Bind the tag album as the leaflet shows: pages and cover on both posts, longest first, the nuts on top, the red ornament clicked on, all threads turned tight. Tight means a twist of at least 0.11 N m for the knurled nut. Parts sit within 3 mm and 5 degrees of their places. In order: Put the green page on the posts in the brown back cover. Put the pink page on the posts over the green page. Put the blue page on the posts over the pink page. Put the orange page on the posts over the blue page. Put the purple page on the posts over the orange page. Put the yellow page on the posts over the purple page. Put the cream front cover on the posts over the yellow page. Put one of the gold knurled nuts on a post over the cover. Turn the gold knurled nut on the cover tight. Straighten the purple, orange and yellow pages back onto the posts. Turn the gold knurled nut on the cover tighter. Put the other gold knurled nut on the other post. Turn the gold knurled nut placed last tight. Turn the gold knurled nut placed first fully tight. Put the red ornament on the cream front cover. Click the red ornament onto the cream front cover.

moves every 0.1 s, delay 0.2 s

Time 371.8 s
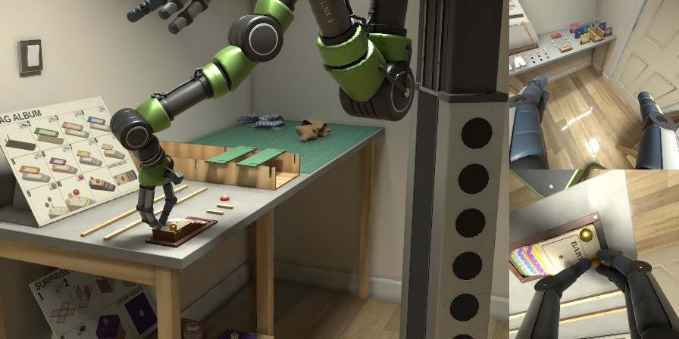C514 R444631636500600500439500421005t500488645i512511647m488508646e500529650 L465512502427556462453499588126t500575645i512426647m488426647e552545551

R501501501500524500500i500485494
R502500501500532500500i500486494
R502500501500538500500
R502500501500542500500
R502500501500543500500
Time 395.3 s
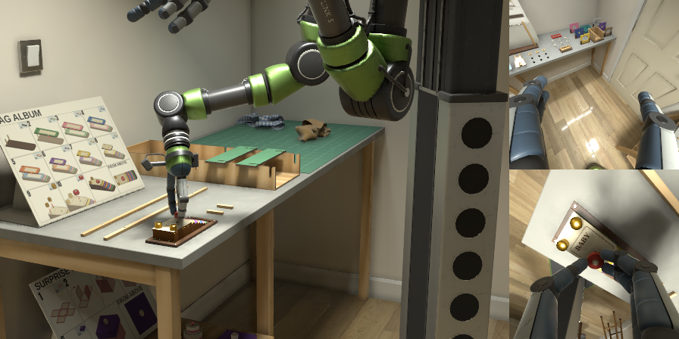C514 R455627644500600500470500595018t500482645i512517646m488517647e532544669 L465512502427556462453499588126t500575645i512426647m488426647e552545551

Rm500494497
hold
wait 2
R497503500m500495499
R495506500
R495507500
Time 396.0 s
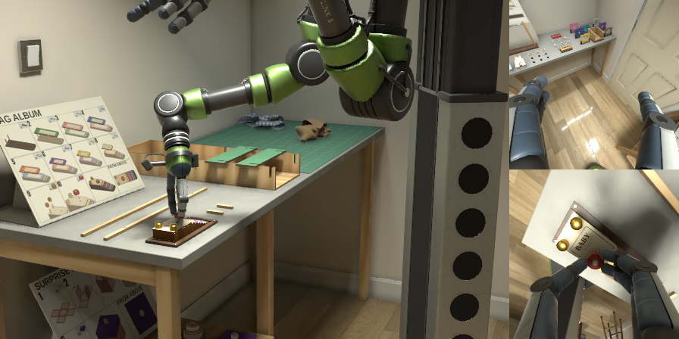C514 R455627644500600500470500595017t500482645i512517646m488517646e532544669 L465512502427557462453499588126t500575645i512426647m488426647e552545551

R497506500
R499505500
R500504500
R501503500
R501503501
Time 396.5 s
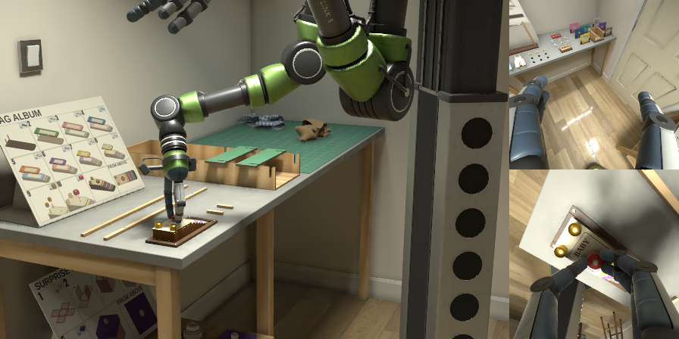C514 R454630644500600500470500595018t500482645i512517646m488517646e529543669 L465512502427557462453499588126t500575645i512426647m488426647e552545551

hold
hold
R501501500
hold
hold
Rt500504499i500496499m500496499
